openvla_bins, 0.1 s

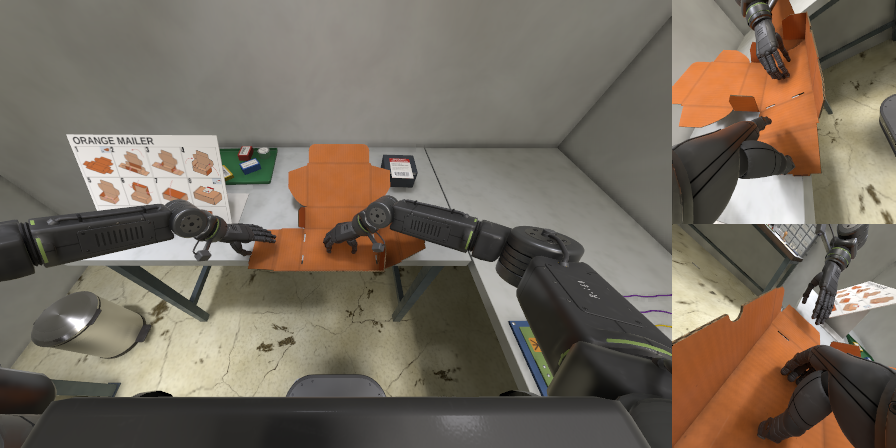R 17 80 683, -1 61 79, -100 -8 5, 60, tips 13 3 105, 18 76 106, 3 75 105, -10 76 102, -23 76 91. L -258 83 642, -13 67 73, -83 32 -45, 64, tips 18 -48 98, 22 -121 81, 4 -129 86, -15 -121 82, -33 -103 72. Base. Head 0 52. Camera 1450, 0 -62 -78

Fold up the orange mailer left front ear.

128 128 128 128 128 128 119 128 136 127 128 123 128 128 125 127 128 128 128 128 128 128 125 143 118 128 127 126 201 128 128 128 128 128 128 128 128 128 128 128 128 128 128 128 128 128 128 128 128
